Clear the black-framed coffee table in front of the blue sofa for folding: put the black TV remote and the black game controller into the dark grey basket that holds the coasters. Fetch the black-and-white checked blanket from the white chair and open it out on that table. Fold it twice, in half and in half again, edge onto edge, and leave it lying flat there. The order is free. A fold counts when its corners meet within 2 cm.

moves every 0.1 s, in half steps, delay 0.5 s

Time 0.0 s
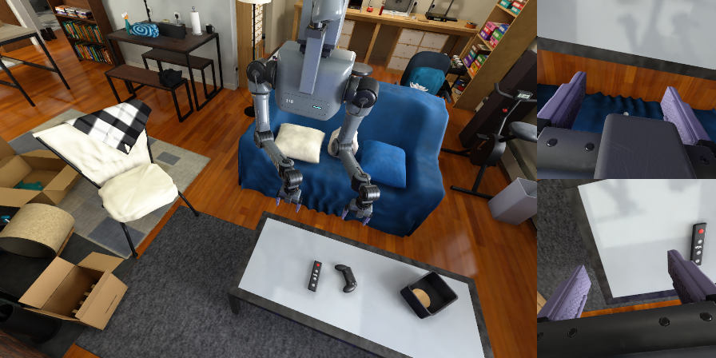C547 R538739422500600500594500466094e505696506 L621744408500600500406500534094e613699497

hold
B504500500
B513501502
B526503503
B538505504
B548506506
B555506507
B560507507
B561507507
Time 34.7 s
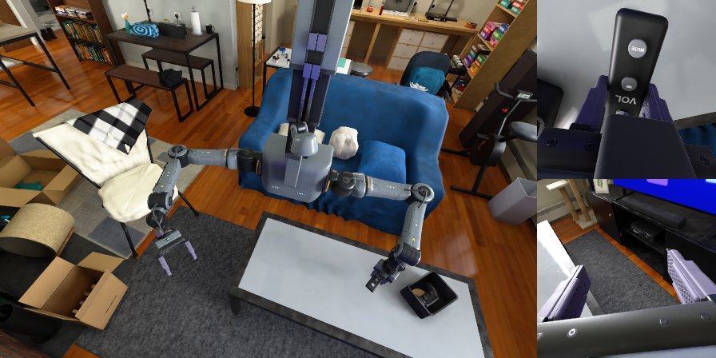C547 R429725338558531425421500438094e399700469 L661793352500600501436499577045e685697415

L605500480498510499500
L606498482501510498500
L605498480501512498500
L603500479499512497500
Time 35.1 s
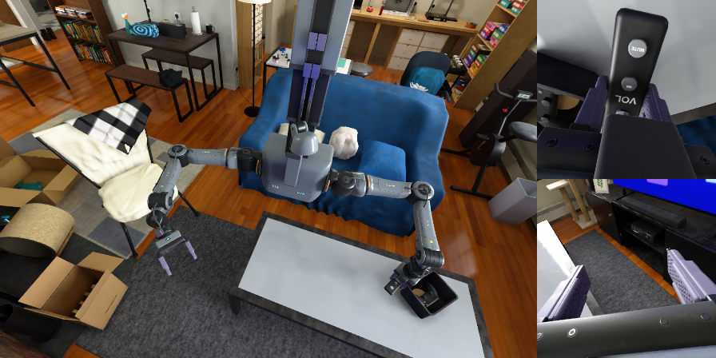C547 R429725338558531425421500439094e399700469 L684793348500600501443499582045e685696415

L592500482498510499500
L577500486500508500500
L556500488501506498500
L533500492501504498500
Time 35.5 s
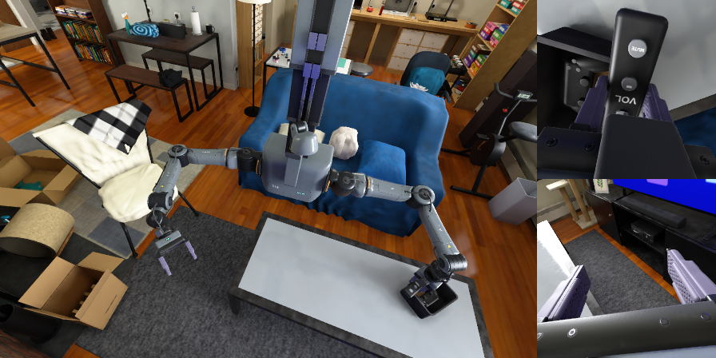C547 R429725338558531425421500439094e399700469 L708793344500600500450499587045e683699407

L515500497
hold
hold
hold
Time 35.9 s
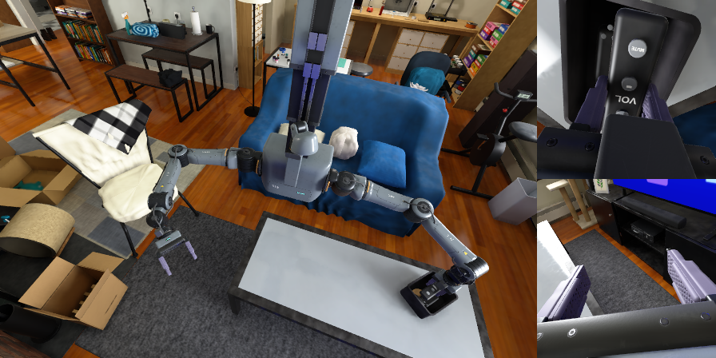C547 R429725338558531425421500439094e399700469 L725793340500600500456500590045e678706393

L500506500
L502516501
L502532501
L502544501
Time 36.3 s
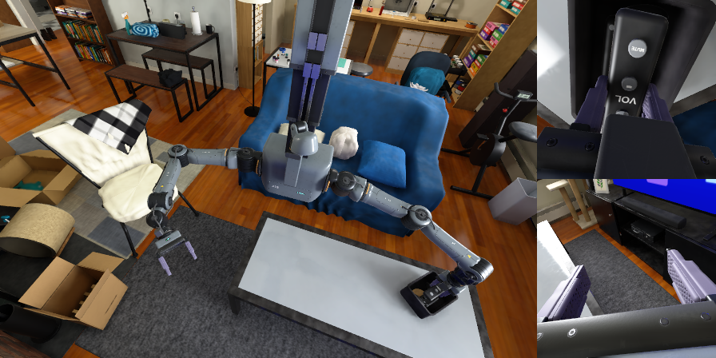C547 R429725338558531425421500439094e399700469 L727793340500600500457500590045e676707389

L500546500e493518492
L502542501e493518492
L500534500e489520490
L502526501
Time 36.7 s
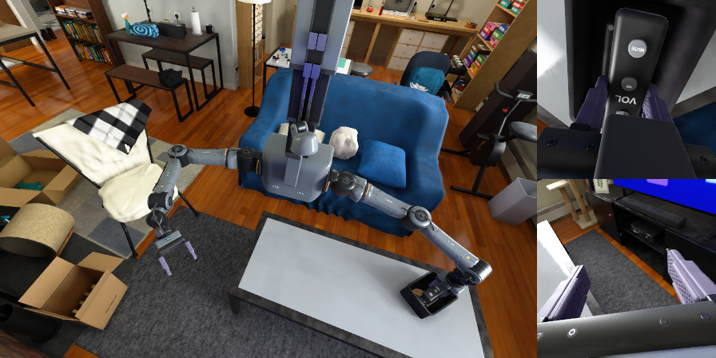C547 R429725338558531425421500439094e399700469 L727797340500600500457500590045e675709388

L501516498
L501510498500500500522
hold
hold
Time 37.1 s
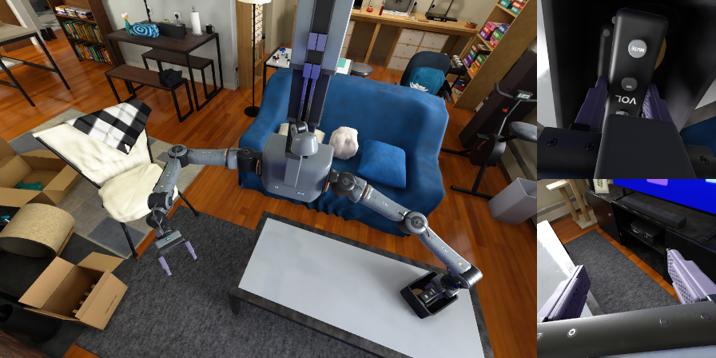C547 R429725338558531425421500439094e399700469 L727807340500600500457500590045e672714385

hold
hold
hold
hold
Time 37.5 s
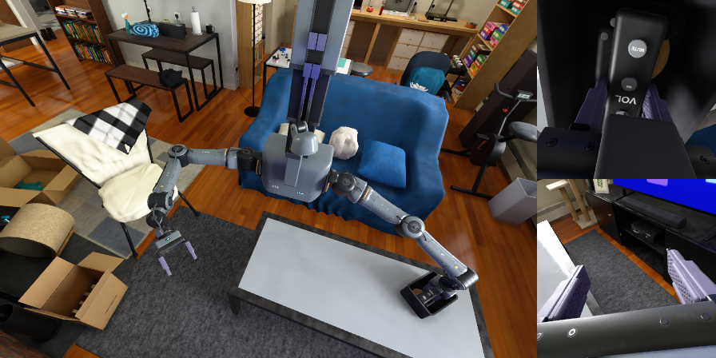C547 R429725338558531425421500439094e399700469 L727809340500600500457500590050e670717383

hold
L500494500
L500486500500500500491
L502468501
L500452500500502500488
L494434499498502499500
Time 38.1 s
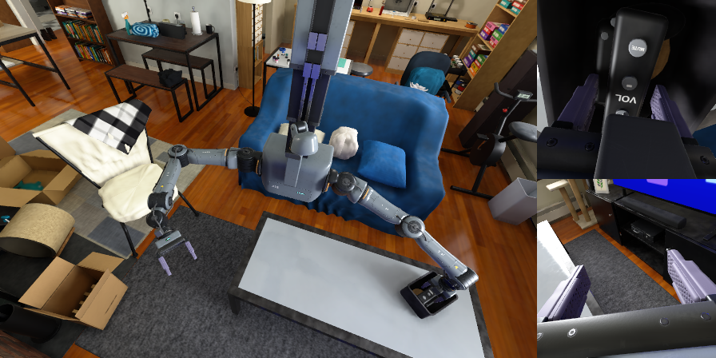C547 R429725338558531425421500439094e399700469 L727809340500600500457500590067e670716383

L484426496
L471432496496504500500
L451446491491506500500
L431460489487508500500
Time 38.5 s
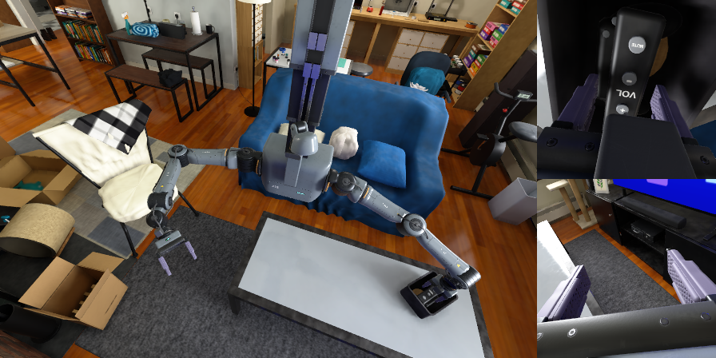C547 R429725338558531425421500439094e399700469 L727804340500600500457500590067e674711386

L412472484484510501491
L399478482482512500500e516480569
L393480481481514502500e510486559
L391480480481514502500e508494549
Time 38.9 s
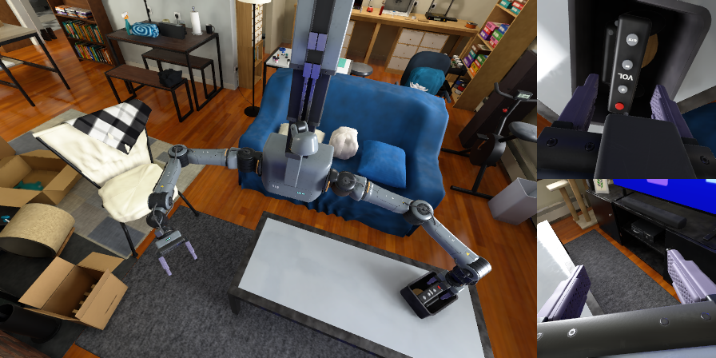C547 R429725338558531425421500438094e399700469 L723789339501600497459503591067e682701401

L393480481480514499500e504494540
L392478478479514501500e502492530
L392480483482514500497e502502521
L393476481480512499497
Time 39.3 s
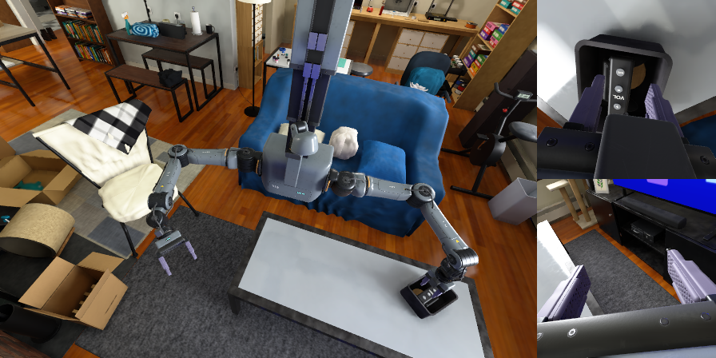C547 R429725338558531425421500439094e399700469 L703782336502599484466516593052e685695417

L393478481481512502500
L395478482481514502500
L396476480480514499500
L395476482480514499500
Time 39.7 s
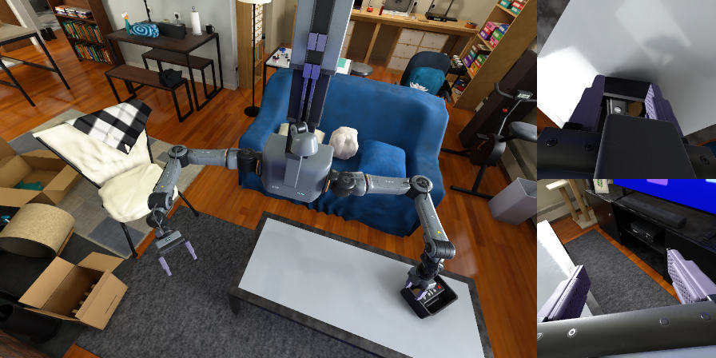C547 R429725338558531425421500439094e399700469 L679778332500595470476530592052e686695424

L393476481480514499500
L393476481480512499500
L393478481482512500500
L395478482482514500497
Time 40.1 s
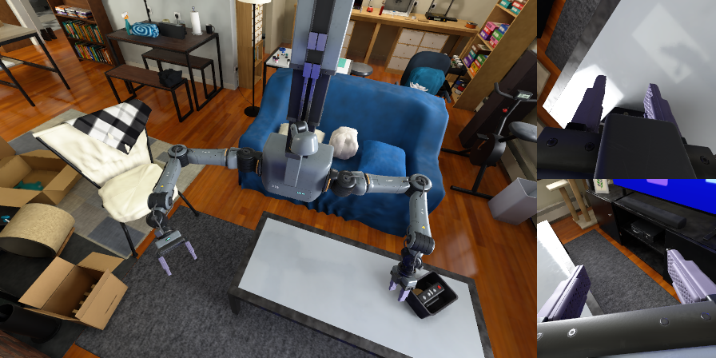C547 R429725338558531425421500439094e399700469 L655773327497590456485543589049e686695424

L395476482480514499500
L392476483480512499500
L392476483480512499500
L393474481480512499500
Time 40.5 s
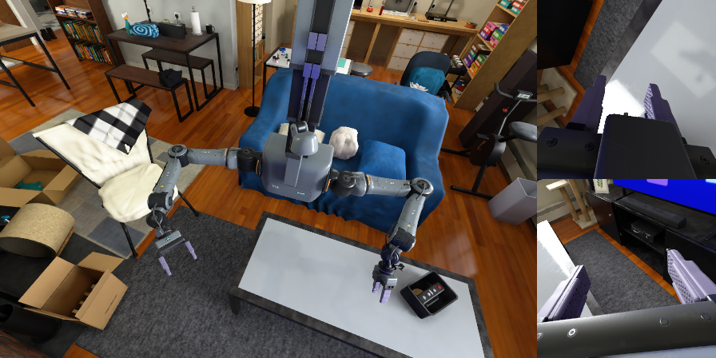C547 R429725338558531425421500439094e399700469 L631767323493582443494556582049e685697415

L395474482480512499500
L394476484480514499500e450516414
L393476485480514499500e443512414
L400474485480512499500
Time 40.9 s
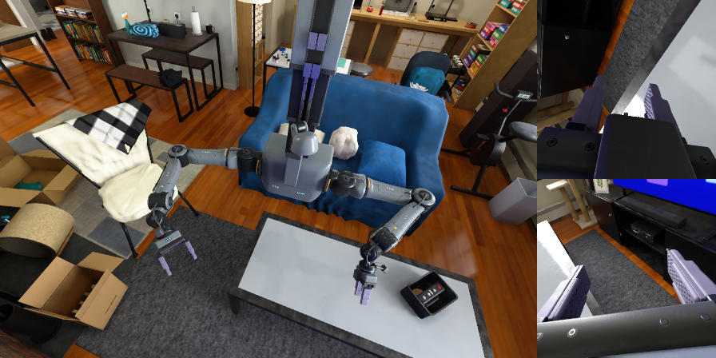C547 R429725338558531425421500439094e399700469 L607762319488573433503568573046e681701399

L412480488485510499500
L433486490489508499500
L456490493492506498500
L479494498
